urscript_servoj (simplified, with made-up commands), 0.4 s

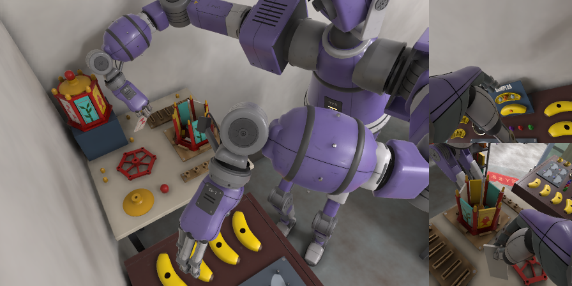R joints -1 99 9 76 123 -89 -96, 324 -533 935, -25 -23 -94, 6 97 -25, 0, tips 15 42 124, 24 54 125, 6 54 126, -10 43 56. L joints 127 17 -82 83 -115 87 -115, 605 -7 1115, 0 0 -100, -100 0 0, 96, tips 15 12 123, 21 -106 124, 4 -106 125, -13 -107 122. Torso joints 422. Base. Camera 757 188 1632, -48 -46 -75, -62 78 -8
right: servoj([-0.0173, 1.7207, 0.1581, 1.3256, 2.1469, -1.5544, -1.6831])
right: rq_move(255)
right: set_thumb([0.015, 0.042, 0.124])
right: set_index([0.024, 0.054, 0.125])
right: set_middle([0.006, 0.054, 0.126])
right: set_ring([-0.010, 0.043, 0.056])
left: servoj([2.2163, 0.2996, -1.4234, 1.4564, -2.0155, 1.5194, -2.0039])
left: rq_move(0)
left: set_thumb([0.015, 0.012, 0.123])
left: set_index([0.021, -0.106, 0.124])
left: set_middle([0.004, -0.106, 0.125])
left: set_ring([-0.013, -0.107, 0.122])
set_torso([0.422])
set_base([0.000, 0.000, 0.0000])

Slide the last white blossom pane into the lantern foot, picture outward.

right: servoj([0.1934, 1.5032, 0.2340, 1.3546, 2.0105, -1.6282, -1.3783])
right: set_thumb([0.022, 0.087, 0.094])
right: set_index([0.018, 0.030, 0.113])
right: set_middle([0.004, 0.030, 0.110])
right: set_ring([-0.010, 0.042, 0.057])
left: servoj([2.2149, 0.3000, -1.4243, 1.4565, -2.0162, 1.5186, -2.0039])
set_base([0.000, 0.000, 0.0001])
